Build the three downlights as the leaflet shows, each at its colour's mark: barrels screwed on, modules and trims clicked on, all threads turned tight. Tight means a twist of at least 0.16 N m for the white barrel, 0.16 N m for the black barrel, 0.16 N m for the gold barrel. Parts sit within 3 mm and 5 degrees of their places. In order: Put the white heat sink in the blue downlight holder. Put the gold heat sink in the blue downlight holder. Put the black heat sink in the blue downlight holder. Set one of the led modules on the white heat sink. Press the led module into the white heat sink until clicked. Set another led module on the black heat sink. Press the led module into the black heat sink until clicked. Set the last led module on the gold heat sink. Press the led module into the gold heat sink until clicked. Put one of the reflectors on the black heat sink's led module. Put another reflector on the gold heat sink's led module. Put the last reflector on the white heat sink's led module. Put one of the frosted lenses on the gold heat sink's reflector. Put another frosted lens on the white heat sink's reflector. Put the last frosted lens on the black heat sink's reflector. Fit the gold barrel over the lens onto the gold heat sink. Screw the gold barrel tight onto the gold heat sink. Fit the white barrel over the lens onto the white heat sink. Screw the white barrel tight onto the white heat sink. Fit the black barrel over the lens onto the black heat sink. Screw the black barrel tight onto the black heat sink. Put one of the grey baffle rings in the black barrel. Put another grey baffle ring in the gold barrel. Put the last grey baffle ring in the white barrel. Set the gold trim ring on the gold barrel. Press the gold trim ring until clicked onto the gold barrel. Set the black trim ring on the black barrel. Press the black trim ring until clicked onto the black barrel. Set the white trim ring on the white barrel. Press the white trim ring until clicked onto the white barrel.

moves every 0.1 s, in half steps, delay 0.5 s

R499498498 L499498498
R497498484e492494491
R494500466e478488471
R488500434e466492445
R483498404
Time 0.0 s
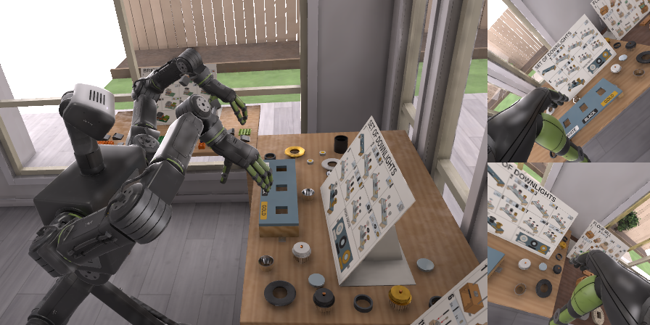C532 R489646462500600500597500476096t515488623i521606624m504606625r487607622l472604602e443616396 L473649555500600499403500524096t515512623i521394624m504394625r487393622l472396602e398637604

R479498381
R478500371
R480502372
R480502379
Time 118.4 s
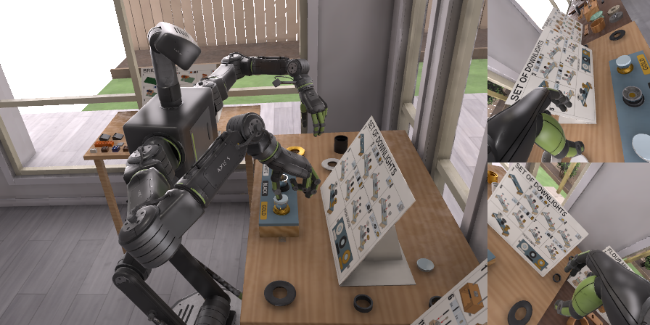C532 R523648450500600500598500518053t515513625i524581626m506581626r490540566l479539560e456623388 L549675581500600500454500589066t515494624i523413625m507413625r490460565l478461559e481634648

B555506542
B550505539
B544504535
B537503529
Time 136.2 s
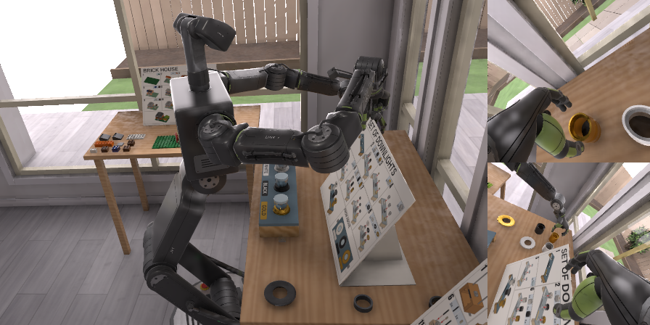C532 R582645531500600500547500588065t515507624i524587625m506587626r490540566l478539559e535618447 L615711628500600500400500498066t515494624i523413625m507413625r490460565l478461559e517644640

L497526503
L496536501
L497538500t500494500i500506500m500505500
L496534501
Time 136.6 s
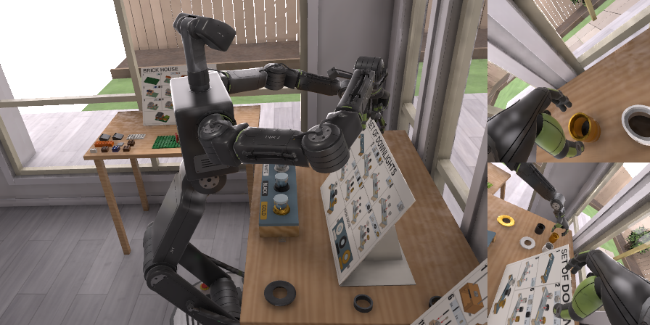C532 R582645531500600500547500588065t515507624i524587625m506587626r490540566l478539559e535618447 L615711628500600500400500498066t515494624i523413625m507413625r490460565l478461559e517644640

L496524501i500506500m500505500
Lt500496500i500505500m500505500
L496500498t500501500i500505500m500505500
Li500500501m500505500
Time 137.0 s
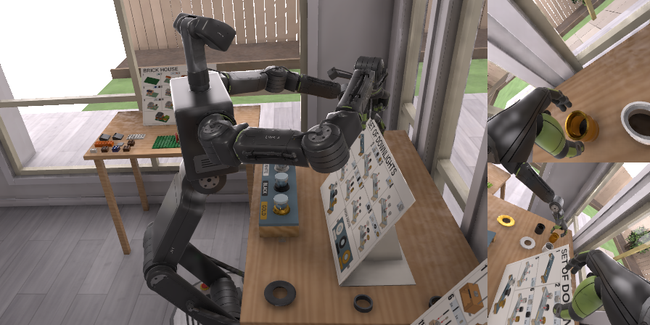C532 R582645531500600500547500588065t515507624i524587625m506587626r490540566l478539559e535618447 L615717628500600500400500498066t515493624i523413625m507413625r490460565l478461559e517649638

Lt501493499i500502500m500502499
Lt501483499i500505500m500504499r500499498l501500498
Lt502476497i499510499m500507498r500500497
L496494501t501479497m500509498l501500497
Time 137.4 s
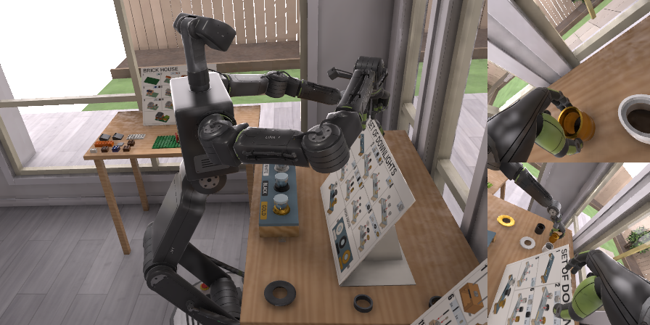C532 R582645531500600500547500588065t515507624i524587625m506587626r490540566l478539559e535618447 L615722628500600500400500498054t515489624i524419625m507420625r490460565l478461559e518651636

L496482501t501479497i499513499m499511498r500500497
L494466500r500500497l501500497
L486446493i499513498e495464525
L477432486499504498500i499512498r500500497l500500498e487450537
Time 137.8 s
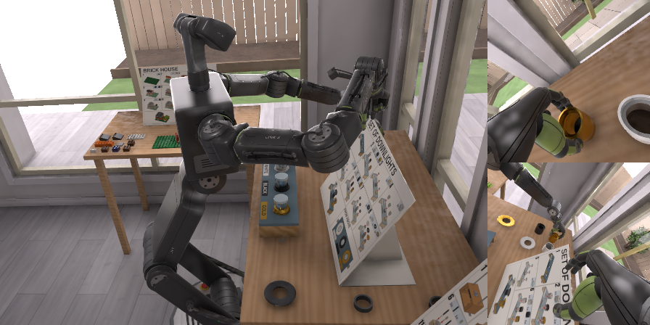C532 R582645531500600500547500588065t515507624i524587625m506587626r490540566l478539559e535618447 L615722628500600500400500498052t515487624i524420626m507421625r490460564l479461558e518651636

L458430476500506500500l500500498
L440436464500508500500
L423446450500510500500r500499498l500499498
L409452441500512500500
